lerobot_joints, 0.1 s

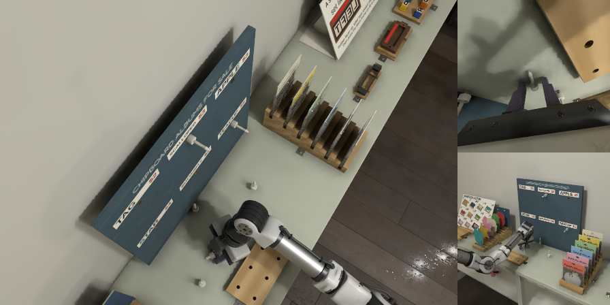R joints 22 44 -32 69 46 -94 -58, 880 49 18, 13 42 -90, -95 31 0, 33. Torso joints 685. Base. Camera 736 147 1162, 26 -27 -93, -73 -68 0
{"j1.pos": 22.2, "j2.pos": 43.9, "j3.pos": -32.1, "j4.pos": 68.9, "j5.pos": 45.8, "j6.pos": -94.0, "j7.pos": -58.4, "grip.pos": 30, "t1.pos": 685.1, "forward.pos": 0.0, "left.pos": 0.0, "turn_left.pos": 0.0}

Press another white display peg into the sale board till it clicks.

{"j1.pos": 22.2, "j2.pos": 43.9, "j3.pos": -32.1, "j4.pos": 68.8, "j5.pos": 45.7, "j6.pos": -93.8, "j7.pos": -58.5, "grip.pos": 0, "t1.pos": 685.1, "forward.pos": 0.0, "left.pos": 0.0, "turn_left.pos": 0.0}
